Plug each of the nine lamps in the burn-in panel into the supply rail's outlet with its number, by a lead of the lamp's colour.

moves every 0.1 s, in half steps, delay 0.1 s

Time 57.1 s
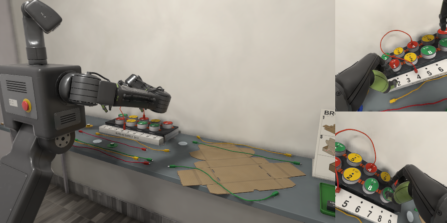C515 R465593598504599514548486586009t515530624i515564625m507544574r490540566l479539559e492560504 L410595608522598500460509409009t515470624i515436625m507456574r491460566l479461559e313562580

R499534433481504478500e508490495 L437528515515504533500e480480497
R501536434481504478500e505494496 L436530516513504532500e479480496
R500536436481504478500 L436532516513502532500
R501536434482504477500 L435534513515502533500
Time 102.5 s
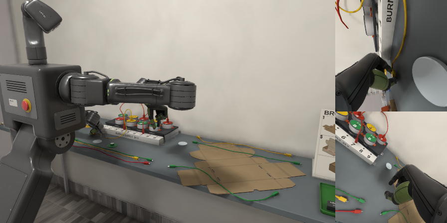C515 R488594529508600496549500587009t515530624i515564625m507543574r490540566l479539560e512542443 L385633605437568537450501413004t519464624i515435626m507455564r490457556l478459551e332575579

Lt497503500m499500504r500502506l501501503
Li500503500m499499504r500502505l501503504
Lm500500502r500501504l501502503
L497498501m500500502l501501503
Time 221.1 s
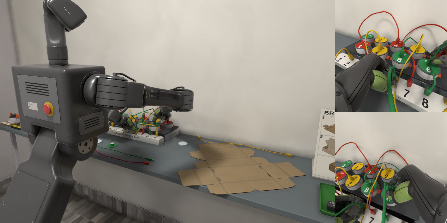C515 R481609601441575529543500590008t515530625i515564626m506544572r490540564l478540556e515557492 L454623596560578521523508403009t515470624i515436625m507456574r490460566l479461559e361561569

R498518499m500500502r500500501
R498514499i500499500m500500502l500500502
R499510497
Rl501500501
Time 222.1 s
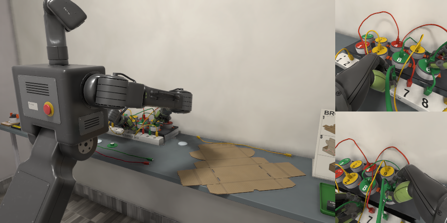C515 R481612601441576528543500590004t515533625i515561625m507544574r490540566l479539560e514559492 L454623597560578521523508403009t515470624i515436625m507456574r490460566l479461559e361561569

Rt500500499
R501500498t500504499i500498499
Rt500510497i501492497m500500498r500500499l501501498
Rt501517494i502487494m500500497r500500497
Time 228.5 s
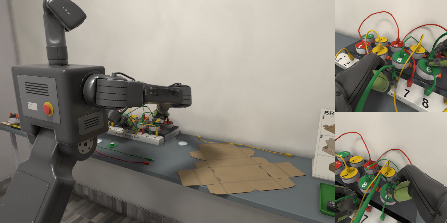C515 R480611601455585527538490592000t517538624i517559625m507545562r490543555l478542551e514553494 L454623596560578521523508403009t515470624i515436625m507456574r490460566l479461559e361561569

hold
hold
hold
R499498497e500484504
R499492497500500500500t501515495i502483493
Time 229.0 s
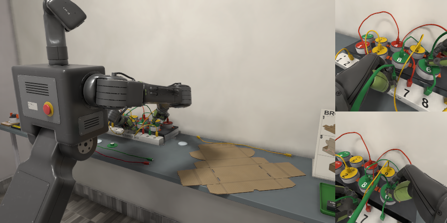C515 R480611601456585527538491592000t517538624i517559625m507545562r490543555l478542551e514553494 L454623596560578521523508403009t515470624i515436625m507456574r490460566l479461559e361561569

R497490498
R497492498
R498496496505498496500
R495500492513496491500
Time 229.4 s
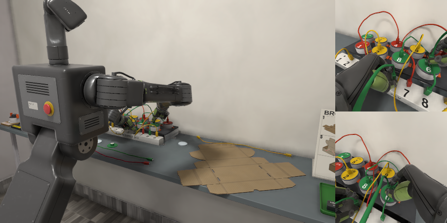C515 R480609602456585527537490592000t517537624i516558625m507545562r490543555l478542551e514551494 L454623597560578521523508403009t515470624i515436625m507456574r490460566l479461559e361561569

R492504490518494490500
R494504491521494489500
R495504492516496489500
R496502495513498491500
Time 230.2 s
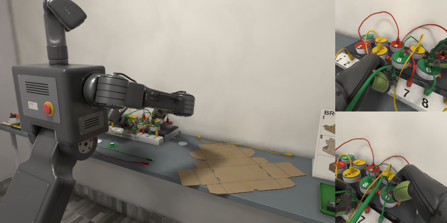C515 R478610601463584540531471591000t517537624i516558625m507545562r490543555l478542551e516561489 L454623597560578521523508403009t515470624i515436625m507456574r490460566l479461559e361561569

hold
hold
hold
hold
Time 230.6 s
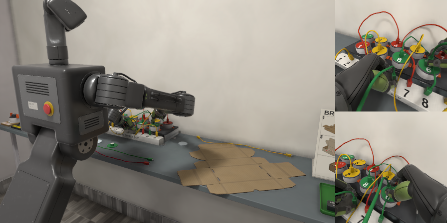C515 R478610600463584540531471591000t517537624i516558625m507545562r490543555l478542551e517561489 L454623597559578521523508403009t515470624i515436625m507456574r490460566l479461559e361561569

hold
hold
R498504499t501516494
R500506500
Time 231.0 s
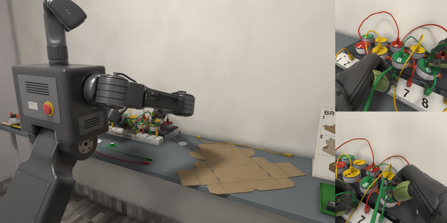C515 R479610601463584540531471591000t517537624i516558625m507545562r490543555l478542551e517561489 L454623597560578521523508403009t515470624i515436625m507456574r490460566l479461559e361561569

R501506498
hold
R500504496
R503504495
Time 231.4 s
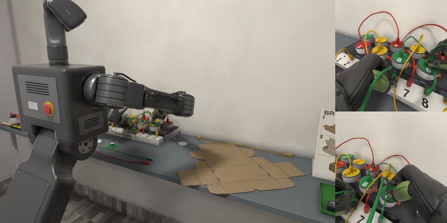C515 R479610601463584540531471591000t516537624i516558625m507545562r490543555l478542551e516561489 L454623597560578521523508403009t515470624i515436625m507456574r490460566l479461559e361561569

R503508495501496498500
R500512496503494499500
R505512496502492508500t501517493i503485494
R509514496503492518500
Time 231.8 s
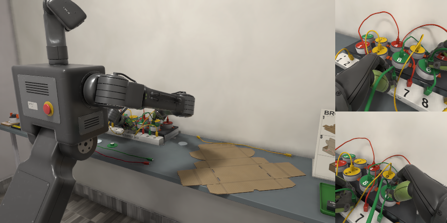C515 R479611600461583540528470591000t516537624i516558625m507545562r490543555l478542551e517561489 L454623596560578521523508403009t515470624i515436625m507456574r490460566l479461559e361561569

R511514497504494524500
R511512497501496524500
R511510497500498514500
hold
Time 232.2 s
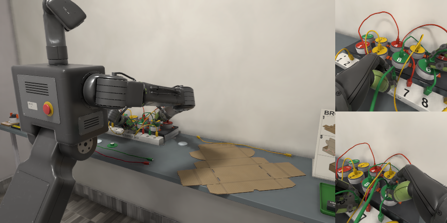C515 R480612600446575539528473592000t517537624i517558625m507545562r490543555l478542551e517555491 L454623596560578521523508403009t515470624i515436625m507456574r490460566l479461559e361561569

hold
hold
hold
hold
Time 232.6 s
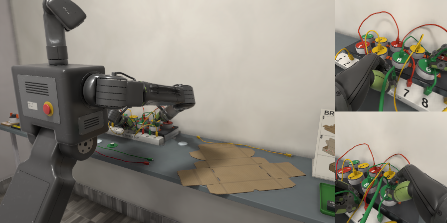C515 R481612600445574539528473592000t517537624i517558625m507545562r490543555l478542551e517554491 L454623596560578521523508403009t515470624i515436625m507456574r490460566l479461559e361561569

hold
hold
hold
hold
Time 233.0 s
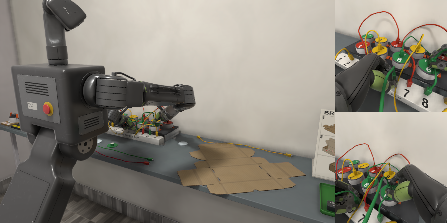C515 R481612600445574539528473592000t517537624i517558625m507545562r490543555l478542551e517554491 L454623596560578521523508403009t515470624i515436625m507456574r490460566l479461559e361561569

hold
R497512501492498505500t500520492i502481492m500500501e484456525
R501514503486494508500t501529487i504472487r500500501e464426550
R505514503483492508500i505472486e454430551
R506516501481490507500t502529486e452456546
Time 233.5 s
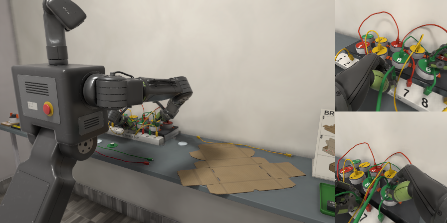C515 R481612601441574533526479594000t517538624i516558625m507545563r490543556l478542551e513547496 L454623596559578521523508403009t515470624i515436625m507456574r490460566l479461559e361561569

R504522498489490503500
R501528494498492499500
R500532493502494497500 L501500498
R498536492502494497500e499522497
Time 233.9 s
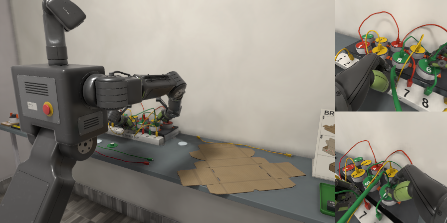C515 R482613601438574526521484596000t520540623i516559625m507545563r490543556l478542551e507543502 L454623596560578521523508403009t515470624i515436625m507456574r490460566l479461559e361561569

R496534491e502518497
hold
hold
hold
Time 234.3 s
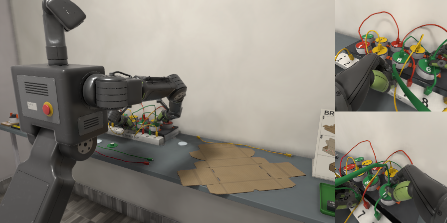C515 R482613601437573527519481596000t521542622i516561625m507545563r490543556l478542551e507546501 L454623596560578521523508403009t515470624i515436625m507456574r490460566l479461559e361561569

R494520494490506501500
R493508496483514504500e498468503
R493506496486512503500e499472502
R496508495493504500500e501488498
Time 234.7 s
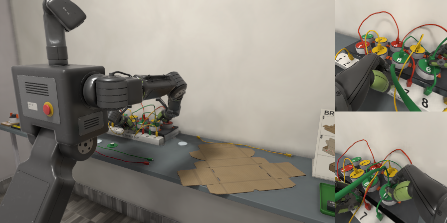C515 R481613601438574526525488596000t520541623i516560625m507545563r490543556l478542551e507543502 L454623597559578521523508403009t515470624i515436625m507456574r490460566l479461559e361561569

Re500496500
hold
hold
R496510491509498496500
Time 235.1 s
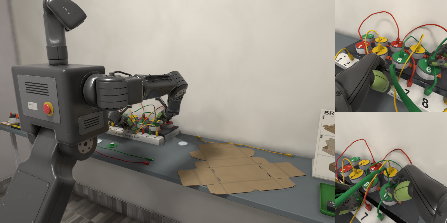C515 R481613601438574525526489596000t519541623i516560625m507545563r490543556l478542551e508542501 L454623596560578521523508403009t515470624i515436625m507456574r490460566l479461559e361561569

R496510488519496493500
R496508488522494490500
R497508489522494490500
R499514490517492492500
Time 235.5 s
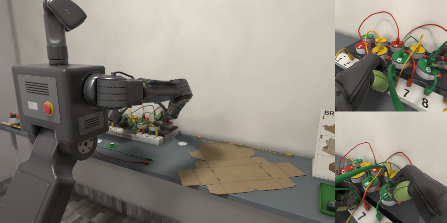C515 R481613600441573534522475594000t519541623i516561625m507545563r490543556l478542551e513549496 L454623596559578521523508403009t515470624i515436625m507456574r490460566l479461559e361561569

R499522490510492495500
R498528492508490495500
R498534492506490494500
hold
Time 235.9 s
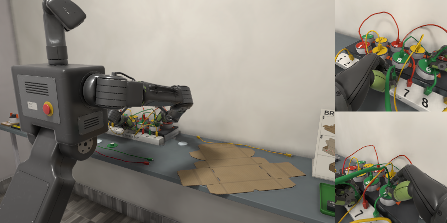C515 R481613600441572537515465592000t520541622i516561625m507545563r490543556l478542551e514555493 L454623596560578521523508403009t515470624i515436625m507456574r490460566l479461559e361561569

hold
R499530494
R499528494496502500500
R498518496489508503500
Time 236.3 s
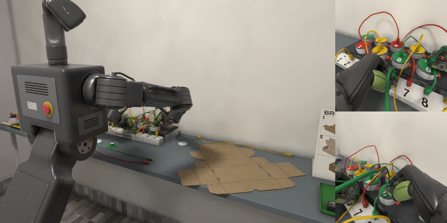C515 R481614600441571537514463592000t520542622i516562626m507545563r490543556l478542551e514556493 L454623596560578521523508403009t515470624i515436625m507456574r490460566l479461559e361561569

R498504499484514507500
R499502497488510504500
hold
hold
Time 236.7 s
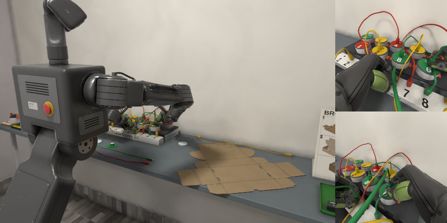C515 R481614600441572536521471593000t519542622i516562626m507545563r490543556l478542551e515554493 L454623597559578521523508403009t515470624i515436625m507456574r490460566l479461559e361561569

hold
hold
hold
hold
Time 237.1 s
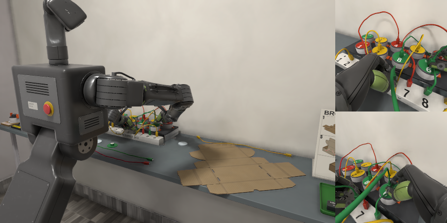C515 R481614600441572536521471593000t519542622i516562626m507545563r490543556l478542551e515554493 L454623597560578521523508403009t515470624i515436625m507456574r490460566l479461559e361561569

R499500497t500524488r500500499 L495494497
R499498497t499517492i505474489m500499502r500499501l500500501 L490484494
Rt497502498i502489496m500497504r500498503l501499503 L486470489501502503500
R500498496t496490501i500501499m499499509r500499506l501498507 L483460485500506507500e480460509
R507490493t497489502i500503500m499500506r500499505l501498505 L484450480501512513500e482448510
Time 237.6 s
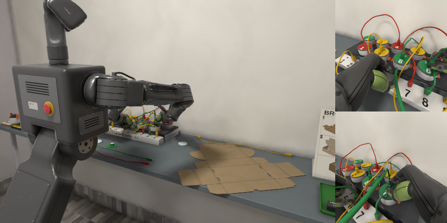C515 R481613600441572536521471593000t518540623i515561625m507544565r490542557l478541552e515553493 L452619595559578520523508403009t515470624i515436625m507456574r490460566l479461559e359559570

R514478485t497489502m500500504l500499503 L486442477501516517500e483444508
R517458477498502496500t498491501m500500502r500500502l500500502 L489440476500516519500e484442507
R518444471494506491500t499494501m500500502r500500502 L488446478502516520500
R517428461489508488500m500500502r500500502 L483452478502518520500
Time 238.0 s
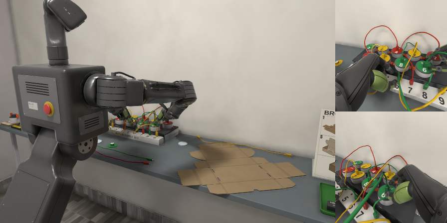C515 R484608598442574535522472593009t515529624i515565626m506543571r490541562l478539557e518548491 L448607591551584515511511401009t515470624i515436625m507456574r490460566l479461559e355548571

R516422449485510483500t500500501i500499500m500500502r500500502l500500502 L476458478499516521500
R518428433481512481500t501503500 L469464481500516519500
R523446418479512480500t501504499m500501501r500499501l501500501 L465470485502518520500
R525468407481512478500r500499501e488380455 L459476486502518520500e465458492
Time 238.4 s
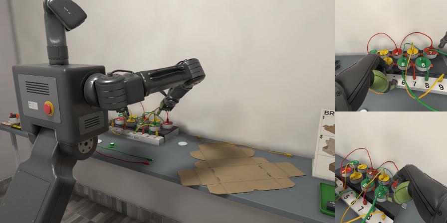C515 R489592587455583532526478594011t514527625i515564626m506543574r490541565l478539559e523525483 L443598586540591510497512401009t515470624i515436625m507456574r490460566l479461559e350540571

R526486403482512479500 L455482486500516519500e460462489
R528498399481510481500e493424446 L449486487500516519500e456470487
R528502399481510481500e502446440 L446490488500516519500
R527504401481510481500e511470434 L444492488502516520500
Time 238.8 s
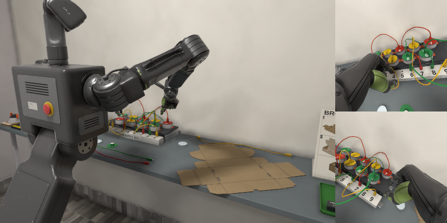C515 R496587566471593524532486594009t515530624i515564626m506544574r490540566l479539560e524507471 L432593584527596506482511402009t515470624i515436625m507456574r490460566l479461559e341533569

R527508401481510481500e519488429 L444494488502516520500
R527506401481510481500e522500424 L444492488499516521500
R527506401481510481500e524514421 L444492488499516521500
R527508401481510481500e525528419 L444494488502518520500
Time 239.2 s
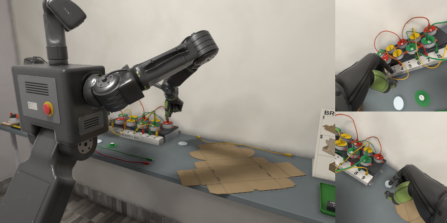C515 R504587545486598514539493592009t515530624i515564626m506544574r490540566l479539560e530506454 L419591581513599504468508406009t515470624i515436625m507456574r490460566l479461559e330530564

R527506401481510481500e521540421 L444494488502518520500
R526506410483510482500e515540427 L448494489501514517500
R523506422485508483500e510538438 L454496490500512514500
R517504442489506488500e506534452 L467498493500510512500
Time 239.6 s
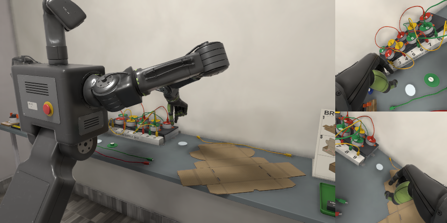C515 R510588523501600502546498589009t515530624i515564626m506544574r490540566l479539560e535515437 L406589579499600504456503410009t515470624i515436625m507456574r490460566l479461559e320529558

R513504461491504492500e504526467 L477500495499506509500
R507504481 L489500498
R501504494 L496500500
hold
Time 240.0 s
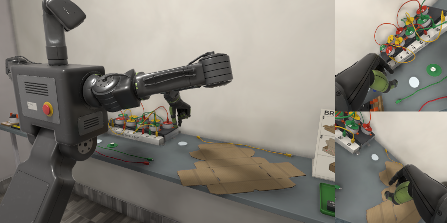C515 R514588514507600496549500587009t515530624i515564626m506544574r490540566l479539560e536521429 L401588578493600504451500413009t515470624i515436625m507456574r490460566l479461559e316529555

hold
L499502497502502501500
B501495500
L501502498500500500500 B502485500
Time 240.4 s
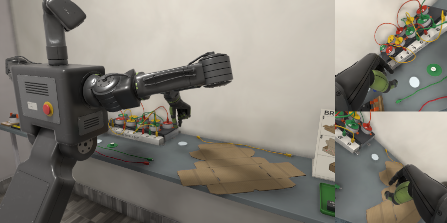C515 R514588514507600495549500587009t515530624i515564626m506544574r490540566l479539560e536521429 L401588578492600504450500413009t515470624i515436625m507456574r490460566l479461559e315529555

L504502498 B504475501
B506466501
B508457501
B508450501
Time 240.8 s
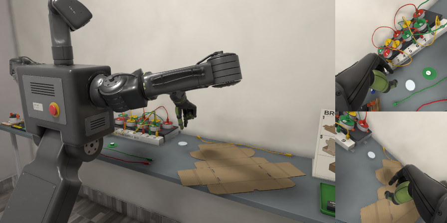C515 R522588511508600495549500587009t515530624i515564626m506544574r490540566l479539560e545522426 L409589574493600504451500413009t515470624i515436625m507456574r490460566l479461559e325529552

B509446501
B510443501
B510441501
B510441501
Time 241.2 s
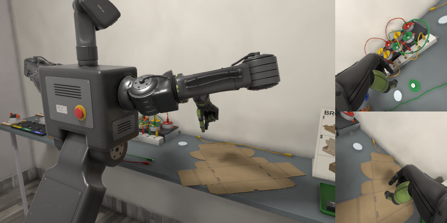C515 R545588503507600496549500587009t515530624i515564626m506544574r490540566l479539560e568521418 L432588566492600504451500413009t515470624i515436625m507456574r490460566l479461559e347529543

B509443501
B509446501
B508451501
B507459501
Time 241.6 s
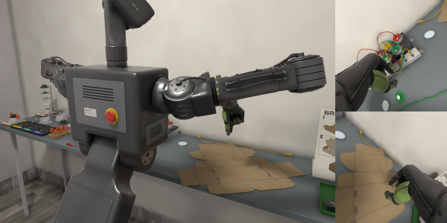C515 R570588494507600496548501588009t515530624i515564626m506544574r490540566l479539560e592521410 L456588557492600504451500413009t515470624i515436625m507456574r490460566l479461559e371530534

B505467501
B504476500
B503486500
hold
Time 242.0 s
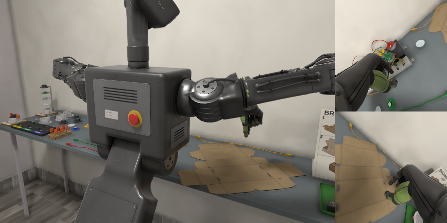C515 R584588489507600496548500588009t515530624i515564626m506544574r490540566l479539560e607521405 L471588552492600504451500413009t515470624i515436625m507456574r490460566l479461559e385530528

hold
hold
hold
hold
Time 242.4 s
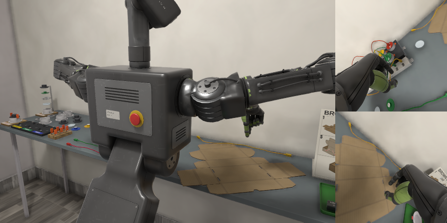C515 R584588489507600495548500588009t515530624i515564626m506544574r490540566l479539560e608521405 L471589552492600504452500413009t515470624i515436625m507456574r490460566l479461559e386530528

hold
hold
hold
hold
